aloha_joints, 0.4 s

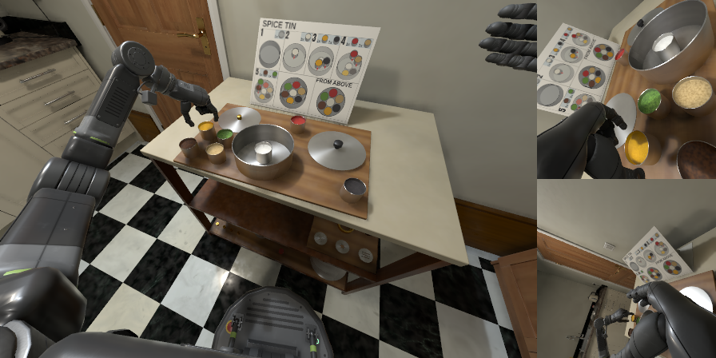R joints 53 59 6 103 -61 71 -97, 443 -277 380, -8 99 11, 96 10 -27, 96, tips 15 -12 123, 21 106 124, 4 106 125, -13 107 122, -28 104 102. L joints 76 41 -37 69 81 -86 -51, 628 296 76, 16 7 -99, -43 90 0, 43, tips 15 -7 124, 15 -86 125, 6 -43 74, -10 -40 66, -21 -39 59. Torso joints 204. Camera 139 10 430, 60 9 -79, 12 -99 -2
[1.319, 0.709, -0.649, 1.203, 1.411, -1.494, -0.885, 0.44, 0.015, -0.007, 0.124, 0.015, -0.086, 0.125, 0.006, -0.043, 0.074, -0.010, -0.040, 0.066, -0.021, -0.039, 0.059, 0.931, 1.031, 0.104, 1.800, -1.070, 1.231, -1.695, 1.00, 0.015, -0.012, 0.123, 0.021, 0.106, 0.124, 0.004, 0.106, 0.125, -0.013, 0.107, 0.122, -0.028, 0.104, 0.102, 0.204]

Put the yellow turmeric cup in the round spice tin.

[1.277, 0.711, -0.648, 1.210, 1.404, -1.460, -0.900, 0.38, 0.015, -0.013, 0.124, 0.015, -0.079, 0.125, 0.006, -0.044, 0.073, -0.010, -0.040, 0.066, -0.021, -0.039, 0.059, 0.931, 1.031, 0.105, 1.800, -1.070, 1.231, -1.695, 1.00, 0.015, -0.012, 0.123, 0.021, 0.106, 0.124, 0.004, 0.106, 0.125, -0.013, 0.107, 0.122, -0.028, 0.104, 0.102, 0.204]
